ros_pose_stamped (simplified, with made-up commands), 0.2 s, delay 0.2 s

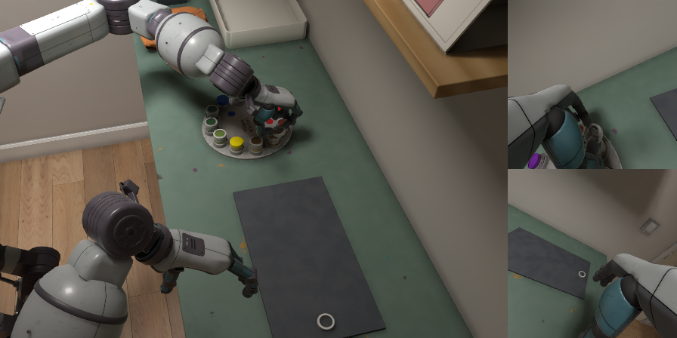R 680 -306 227, 0 0 -100, 100 0 0, 119, tips 21 -14 152, 30 130 154, 6 130 155. L 861 248 66, 3 1 -100, -90 -44 -3, 17, tips 24 -32 134, 26 -82 135, 9 -56 78. Base. Camera 732 -805 1088, 4 67 -74, 100 -6 0
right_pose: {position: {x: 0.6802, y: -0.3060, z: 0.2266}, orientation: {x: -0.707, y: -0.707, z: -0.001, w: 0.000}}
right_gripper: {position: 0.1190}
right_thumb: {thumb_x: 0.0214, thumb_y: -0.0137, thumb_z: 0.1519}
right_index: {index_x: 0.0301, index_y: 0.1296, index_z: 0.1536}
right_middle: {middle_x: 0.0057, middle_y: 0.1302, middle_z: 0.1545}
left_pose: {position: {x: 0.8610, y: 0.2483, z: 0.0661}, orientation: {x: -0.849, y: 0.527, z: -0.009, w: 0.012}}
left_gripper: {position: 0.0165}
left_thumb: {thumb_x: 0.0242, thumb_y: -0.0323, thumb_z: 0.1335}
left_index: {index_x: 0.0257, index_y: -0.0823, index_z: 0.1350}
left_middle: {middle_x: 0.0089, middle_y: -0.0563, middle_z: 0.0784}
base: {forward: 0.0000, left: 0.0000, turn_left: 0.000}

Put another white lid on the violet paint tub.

right_pose: {position: {x: 0.6805, y: -0.3061, z: 0.2267}, orientation: {x: -0.707, y: -0.707, z: 0.000, w: 0.000}}
right_thumb: {thumb_x: 0.0212, thumb_y: -0.0135, thumb_z: 0.1519}
right_index: {index_x: 0.0302, index_y: 0.1296, index_z: 0.1539}
left_pose: {position: {x: 0.8398, y: 0.3303, z: 0.0661}, orientation: {x: -0.886, y: 0.463, z: -0.008, w: 0.010}}
left_gripper: {position: 0.0013}
left_thumb: {thumb_x: 0.0245, thumb_y: -0.0343, thumb_z: 0.1315}
left_index: {index_x: 0.0268, index_y: -0.0783, index_z: 0.1340}
left_middle: {middle_x: 0.0089, middle_y: -0.0563, middle_z: 0.0783}
base: {forward: 0.0001, left: -0.0001, turn_left: 0.000}
